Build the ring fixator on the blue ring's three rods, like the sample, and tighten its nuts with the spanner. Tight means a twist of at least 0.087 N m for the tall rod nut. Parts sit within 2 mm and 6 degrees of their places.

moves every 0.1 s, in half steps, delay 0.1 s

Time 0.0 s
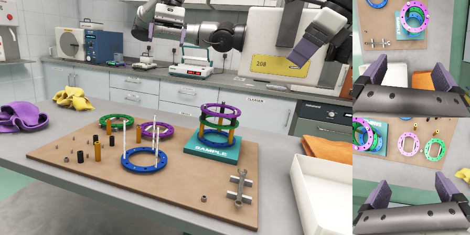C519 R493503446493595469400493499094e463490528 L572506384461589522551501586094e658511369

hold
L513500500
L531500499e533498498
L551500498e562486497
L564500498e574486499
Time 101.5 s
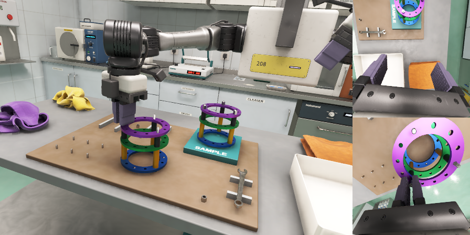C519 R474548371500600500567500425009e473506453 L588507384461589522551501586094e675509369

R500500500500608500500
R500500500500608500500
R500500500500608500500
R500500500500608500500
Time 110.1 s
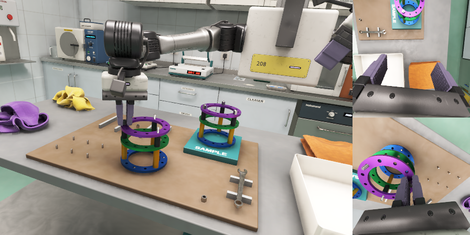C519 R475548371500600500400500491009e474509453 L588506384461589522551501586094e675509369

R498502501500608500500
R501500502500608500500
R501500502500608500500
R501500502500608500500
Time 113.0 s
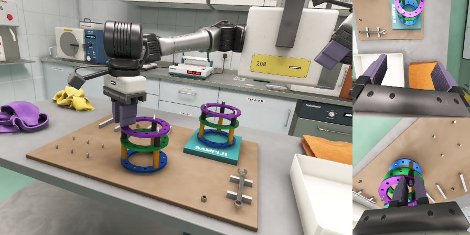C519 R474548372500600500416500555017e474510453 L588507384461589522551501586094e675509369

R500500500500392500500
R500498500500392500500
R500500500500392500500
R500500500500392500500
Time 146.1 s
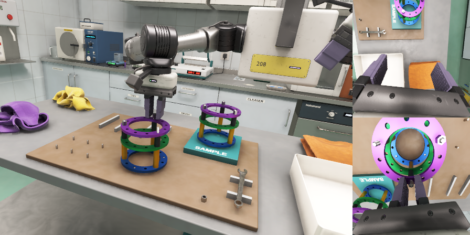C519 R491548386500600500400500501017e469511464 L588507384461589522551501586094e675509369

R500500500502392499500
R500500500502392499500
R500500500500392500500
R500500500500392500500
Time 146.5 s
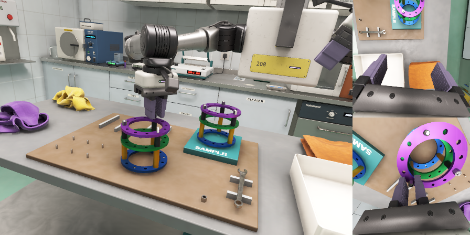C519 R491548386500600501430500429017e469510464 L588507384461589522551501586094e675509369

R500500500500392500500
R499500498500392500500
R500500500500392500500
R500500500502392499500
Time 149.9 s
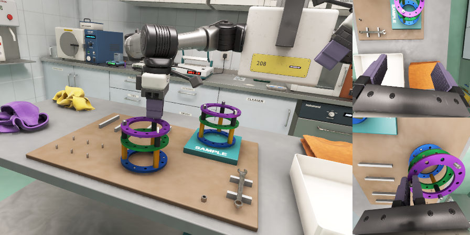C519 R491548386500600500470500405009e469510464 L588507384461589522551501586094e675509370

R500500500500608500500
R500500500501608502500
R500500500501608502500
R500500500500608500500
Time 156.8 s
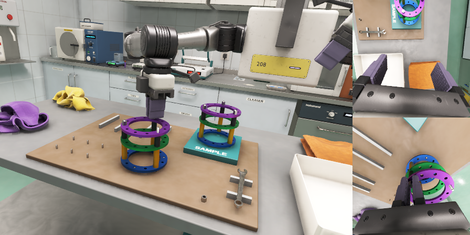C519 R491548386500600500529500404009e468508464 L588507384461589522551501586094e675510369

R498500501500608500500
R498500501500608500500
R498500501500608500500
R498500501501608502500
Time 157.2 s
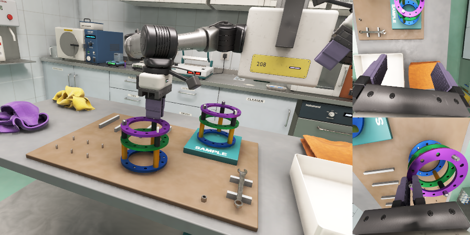C519 R491548386501600500452500412009e468510464 L588507384461589522551501586094e675510369

R498500501501608502500
R498500501501608502500
R498500501500608500500
R500500500498608501500
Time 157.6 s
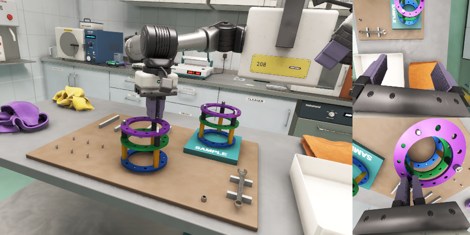C519 R491548386501600500403501474009e469511464 L588506384461589522551501586094e675509369

R501500502499608503500e500498500
R501500502501608502500
R500500500500608500500
R498500501500608500500
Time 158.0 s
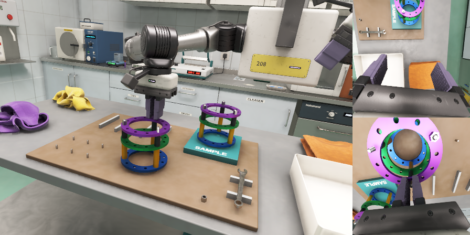C519 R491548386500600500415500552009e469512464 L588506384461589522551501586094e675509369

R500500500500608500500
R501500502501608502500
R501500502501608502500
R501500502500608500500
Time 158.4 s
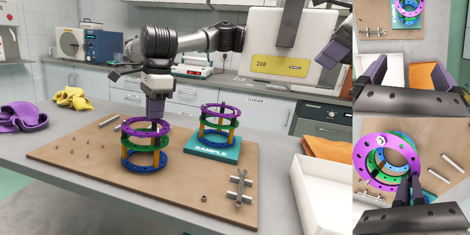C519 R491548386500600500478500598009e469514464 L588506384461589522551501586094e675509369

R500500500500608500500
R500500500500608500500
R500500500500602500508
R500500500500564500500
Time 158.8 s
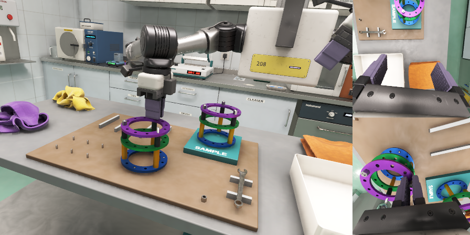C519 R491548386501600500554500584009e470516464 L588507384461589522551501586094e675509369

hold
R500500500501504502500
hold
hold
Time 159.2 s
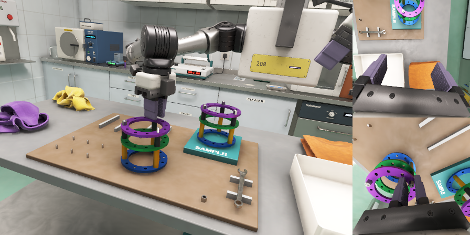C519 R491548386500600500562500578017e470517463 L588507384461589522551501586094e675509369

R500500500500492500500
R500500500500454500500
R500500500499414498500
R498500501499396498500
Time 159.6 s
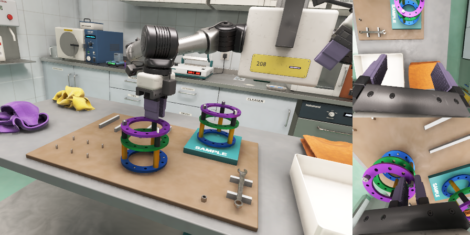C519 R491548386500600500534500594017e470516463 L588507384461589522551501586094e675509369

R498498501500392500500
R500498500500392500500
R502500499500392500500
R500500500500392500500
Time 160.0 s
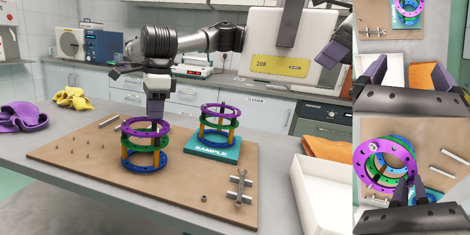C519 R491548386500600500456500590017e469514464 L588507384461589522551501586094e675509369

R500500500500392500500
R500500500500392500500
R500500500500392500500
R500500500502392499500
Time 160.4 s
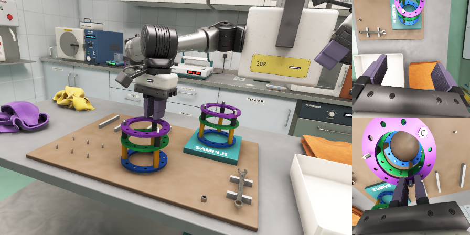C519 R491548386500600500405500531017e469512464 L588507384461589522551501586094e675509369

R500500500502392499500
R500500500500392500500
R500500500500392500500
R500500500500392500500
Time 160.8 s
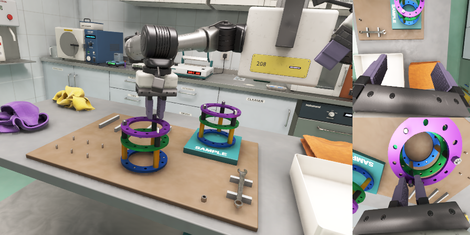C519 R491548386500600500412500452017e469511464 L588507384461589522551501586094e675509369

R500500500499392498500
R500500500501392497500
R500500500502392499500
R500500500500392500500
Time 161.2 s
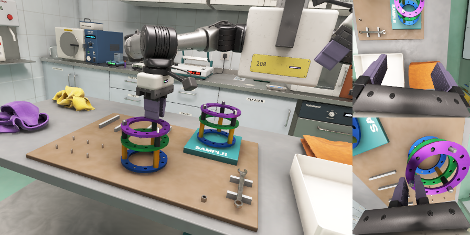C519 R491548386500600501473501404017e468510464 L588507384461589522551501586094e675509369

R500500500500392500500
R498500501500392500500
R500500500500392500500e496484502
R500498500500392500500
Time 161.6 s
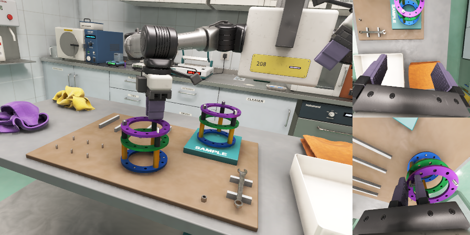C519 R491548386500600500551500414017e468507464 L588507384461589522551501586094e675509369

R500498500500392500500
R500500500500392500500
R500502500502398499500
R502500499502436499500
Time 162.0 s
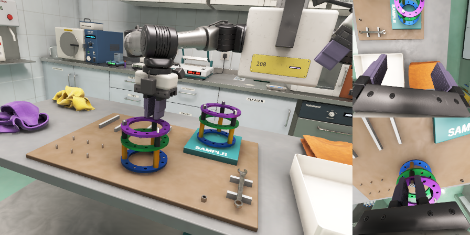C519 R491548386500600500597500476017e468506464 L588507384461589522551501586094e675509369

hold
R500500500
R500500500500500500500
hold
R500500500500500500497
R500500500500500500496
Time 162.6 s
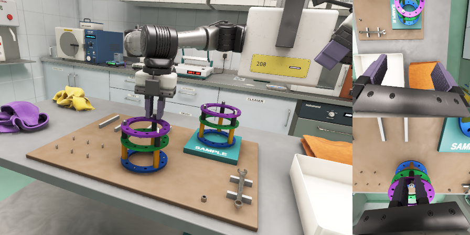C519 R491548386500600501599500486017e468506464 L588507384461589522551501586094e675509369

hold
hold
hold
R500500500500500500497
hold
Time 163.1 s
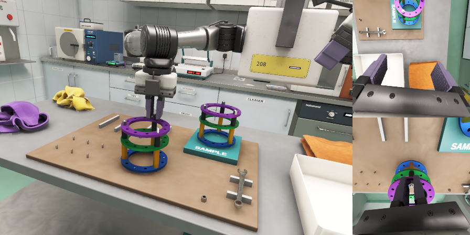C519 R491548386500600501599500486010e468506464 L588507384461589522551501586094e675509369

R498500501500500500497
hold
hold
R500500500500508500500
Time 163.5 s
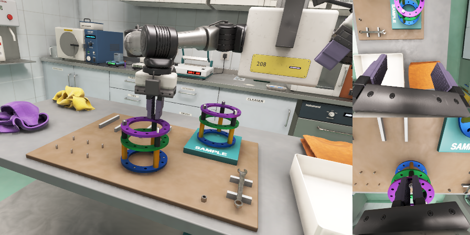C519 R491548386500600500599500486009e468506464 L588507384461589522551501586094e675509369

R500500500500546500500
R500500500500584500500
R498500501498604501500
R498500501498608501500
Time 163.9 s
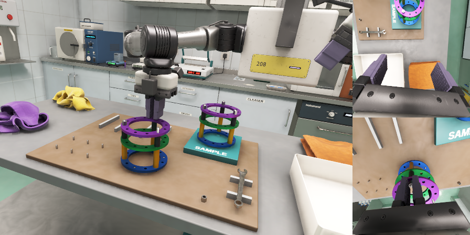C519 R491548386500600500584500446009e468507464 L588507384461589522551501586094e675509369

R498500501500608500500
R500500500500608500500
R500500500501608502500
R498500501501608502500
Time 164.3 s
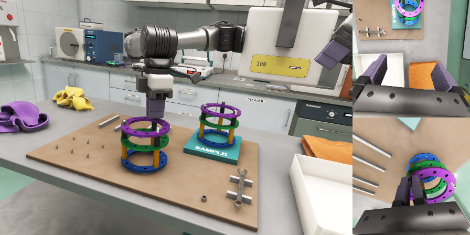C519 R491548386500600500520500402009e468508464 L588507384461589522551501586094e675509369

R498500501500608500500
R498500501500608500500
R498500501500608500500
R498500501501608502500
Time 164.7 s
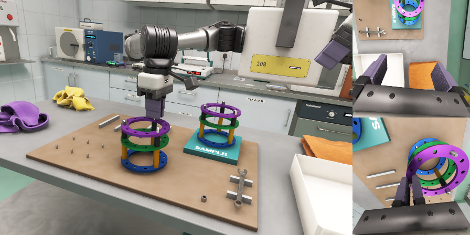C519 R491548386501600500443501418009e468510464 L588507384461589522551501586094e675509369

R498500501501608502500
R500500500499608503500
R500500500498608501500e499500503
R500500500500608500500
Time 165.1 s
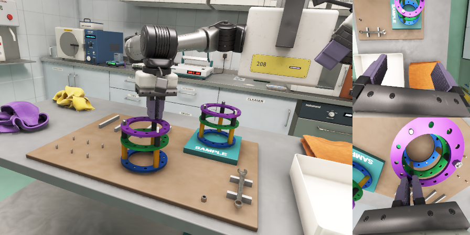C519 R491548386500600500401500484009e469511464 L588507384461589522551501586094e675509369

R499500503500608500500
R501500502501608502500
R500500500501608502500
R500500500500608500500
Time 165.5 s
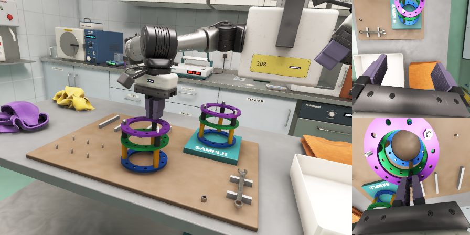C519 R491548386500600500420500560009e469513464 L588506384461589522551501586094e675509369

R501500502500608500500
R501500502500608500500
R500500500501608502500
R500500500501606502500
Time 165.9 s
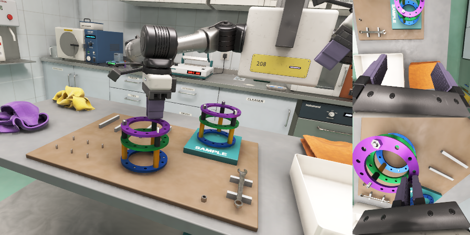C519 R491548386500600500488500599009e470515464 L588506384461589522551501586094e675509369

R500500500500608500500
R500500500498602501508
R500500500498564501500
R498500501500522500500
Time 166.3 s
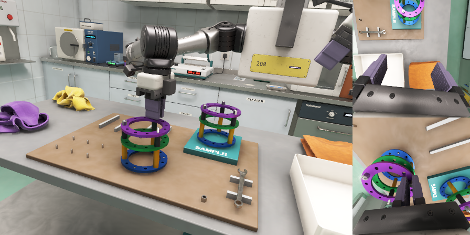C519 R491548386500600500559500581009e470517463 L588507384461589522551501586094e675509369

hold
R500500500500492500500
R500500500500456500500
R500500500500416500500
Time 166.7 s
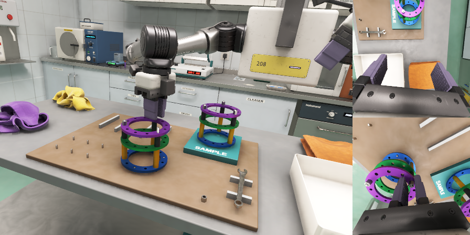C519 R491548386500600500557500582017e470517464 L588507384461589522551501586094e675509369

R500500500500396500500
R500500500500392500500
R500500500500390500500
R500500500500392500500
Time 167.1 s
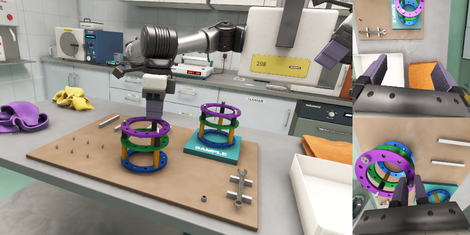C519 R491548386500600500484500599017e470515464 L588507384461589522551501586094e675509369

R500500500500392500500
R500500500500392500500
R500500500502392499500
R500500500502392499500
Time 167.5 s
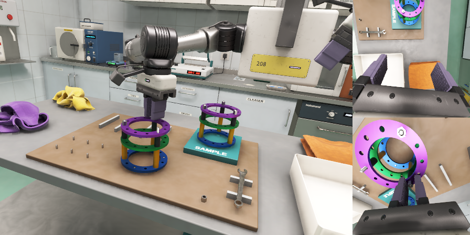C519 R491548386500600500418500557017e469513464 L588507384461589522551501586094e675509369

R502500499500392500500
R500500500500392500500
R500500500500392500500
R500500500500392500500
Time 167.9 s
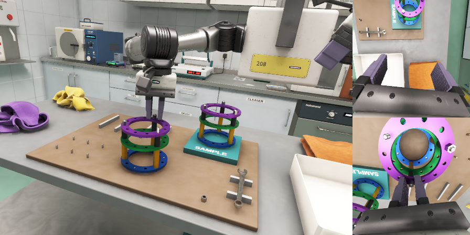C519 R491548386500600500402500480017e469511464 L588507384461589522551501586094e675509369

R500500500499392498500
R500500500501392497500
R498500501502392499500
R500498500500392500500e497484499
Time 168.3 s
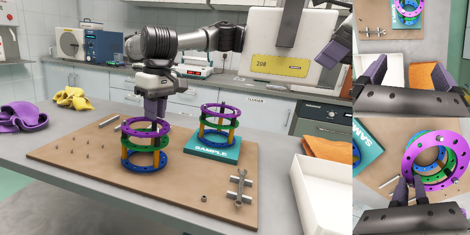C519 R491548386500600500446501416017e468510464 L588507384461589522551501586094e675509369

R500498500500392500500
R500500500500392500500
R500502500500392500500
R500500500500392500500
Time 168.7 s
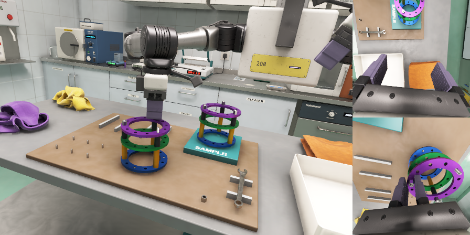C519 R491548386500600500524500403017e468508464 L588507384461589522551501586094e675509369

R500500500500392500500
R500500500502392499500
R500500500502392499500
R500500500500398500500
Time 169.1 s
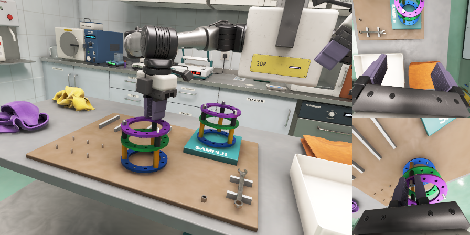C519 R491548386500600501587500450017e468507464 L588507384461589522551501586094e675509369

R500500500500436500500
hold
hold
hold
